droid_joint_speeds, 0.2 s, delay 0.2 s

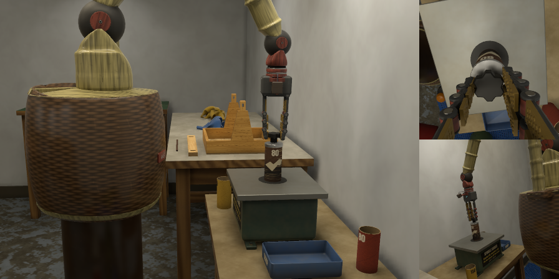R joints -23 19 39 94 0 28 103, 510 201 326, -1 0 -100, 99 17 -1, 37. Torso joints 425. Base. Camera 596 -1128 574, -21 96 -20, 98 22 0

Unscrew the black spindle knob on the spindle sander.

[0.00, -0.02, 0.01, 0.00, 0.00, 0.00, -2.08, 0.77, 0.000, 0.000, 0.000, 0.00]
